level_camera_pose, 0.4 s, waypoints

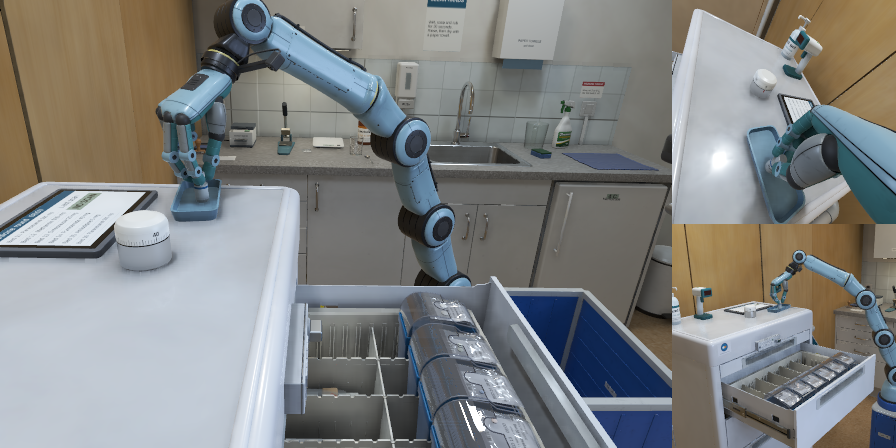R -216 227 749, 0 100 0, -61 0 -80, 5, tips 18 44 148, 29 67 149, 7 67 149, -12 51 67, -26 50 61. Camera 1515, 1 39 92, 100 -3 0
R446557437500600500439500420005t500500500i500500500m500500500r500500500l500500500

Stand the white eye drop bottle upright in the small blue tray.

R446558437500600500439500420000t501510497i499494498m500496498l501500500
